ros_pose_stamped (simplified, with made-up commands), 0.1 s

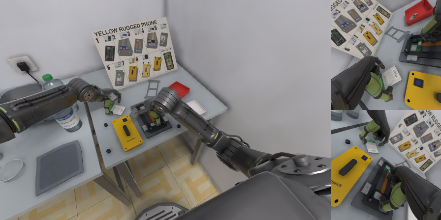R 482 -133 26, 0 -1 -100, 100 10 0, 37, tips 14 12 112, 15 83 115, 7 44 74, -10 40 66, -21 39 59. L 613 8 21, -1 0 -100, -79 62 0, 39, tips 15 -10 115, 15 -84 116, 7 -44 74, -10 -40 66, -21 -39 59. Base. Head -23 49. Camera 92 -30 537, 60 -26 -75, -39 -92 0
right_pose: {position: {x: 0.4817, y: -0.1325, z: 0.0260}, orientation: {x: 0.671, y: 0.741, z: -0.004, w: 0.003}}
right_gripper: {position: 0.0369}
right_thumb: {thumb_x: 0.0145, thumb_y: 0.0116, thumb_z: 0.1116}
right_index: {index_x: 0.0146, index_y: 0.0830, index_z: 0.1146}
right_middle: {middle_x: 0.0066, middle_y: 0.0438, middle_z: 0.0742}
right_ring: {ring_x: -0.0097, ring_y: 0.0398, ring_z: 0.0657}
right_little: {little_x: -0.0215, little_y: 0.0389, little_z: 0.0594}
left_pose: {position: {x: 0.6129, y: 0.0077, z: 0.0213}, orientation: {x: 0.438, y: -0.899, z: 0.000, w: 0.003}}
left_gripper: {position: 0.0386}
left_thumb: {thumb_x: 0.0150, thumb_y: -0.0100, thumb_z: 0.1146}
left_index: {index_x: 0.0150, index_y: -0.0836, index_z: 0.1159}
left_middle: {middle_x: 0.0066, middle_y: -0.0436, middle_z: 0.0738}
left_ring: {ring_x: -0.0098, ring_y: -0.0401, ring_z: 0.0661}
left_little: {little_x: -0.0213, little_y: -0.0393, little_z: 0.0595}
base: {forward: 0.0000, left: 0.0000, turn_left: 0.000}
head: {pan: -0.403, tilt: 0.854}

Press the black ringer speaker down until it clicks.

right_pose: {position: {x: 0.4814, y: -0.1334, z: 0.0125}, orientation: {x: 0.671, y: 0.741, z: -0.003, w: 0.004}}
right_gripper: {position: 0.0372}
right_thumb: {thumb_x: 0.0146, thumb_y: 0.0107, thumb_z: 0.1138}
right_index: {index_x: 0.0146, index_y: 0.0829, index_z: 0.1145}
right_middle: {middle_x: 0.0066, middle_y: 0.0438, middle_z: 0.0737}
right_ring: {ring_x: -0.0097, ring_y: 0.0398, ring_z: 0.0652}
right_little: {little_x: -0.0213, little_y: 0.0389, little_z: 0.0594}
left_pose: {position: {x: 0.6133, y: 0.0075, z: 0.0209}, orientation: {x: 0.438, y: -0.899, z: 0.000, w: 0.004}}
left_gripper: {position: 0.0385}
left_thumb: {thumb_x: 0.0151, thumb_y: -0.0102, thumb_z: 0.1146}
left_index: {index_x: 0.0150, index_y: -0.0836, index_z: 0.1160}
left_middle: {middle_x: 0.0066, middle_y: -0.0436, middle_z: 0.0739}
left_ring: {ring_x: -0.0099, ring_y: -0.0407, ring_z: 0.0653}
left_little: {little_x: -0.0211, little_y: -0.0393, little_z: 0.0589}
